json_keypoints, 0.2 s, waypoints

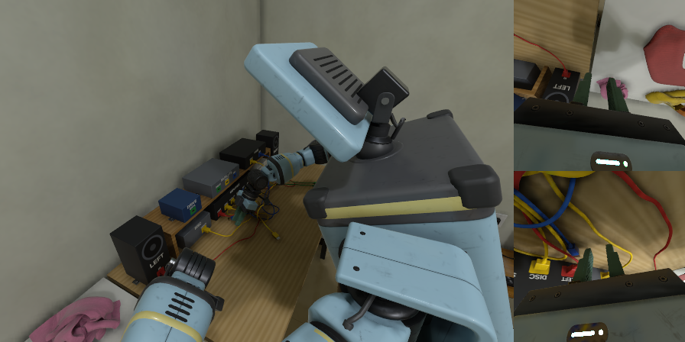R 562 -162 26, 30 40 -87, -80 61 0, 24. L 470 284 140, 50 0 -87, 0 100 0, 28. Base. Camera 111 492 706, 41 -77 -48, -89 -46 -1
{"right": {"points": [525.8, -209.2, 130.1, 579.9, -175.1, 26.2, 544.9, -148.5, 26.1]}, "left": {"points": [409.9, 284.1, 243.7, 470.1, 307.7, 139.8, 469.9, 259.8, 139.8]}, "base": [0.0, 0.0, 0.000]}

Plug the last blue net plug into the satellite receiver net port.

{"right": {"points": [518.8, -204.2, 130.1, 572.9, -170.1, 26.2, 537.9, -143.4, 26.1]}, "left": {"points": [410.1, 284.1, 244.0, 470.3, 307.7, 140.1, 470.2, 259.8, 140.2]}}
